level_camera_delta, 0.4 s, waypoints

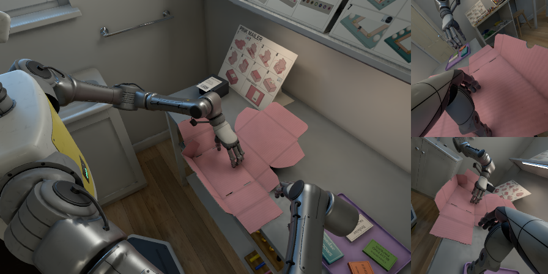R 201 739 402, -2 100 9, -23 -9 97, 91, tips 10 -2 133, 25 105 135, 7 104 136, -11 106 131. L 30 819 695, 2 100 -1, -61 2 79, 90, tips 10 2 133, 25 -104 135, 6 -104 135, -11 -105 131. Base. Camera 1637, -5 71 70, 100 7 0

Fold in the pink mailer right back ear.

R501501500500500500462t517592482i503547473m498553483r495537486 L499508501501500502505t500501501i500500500m499492501r500500500 B500500500
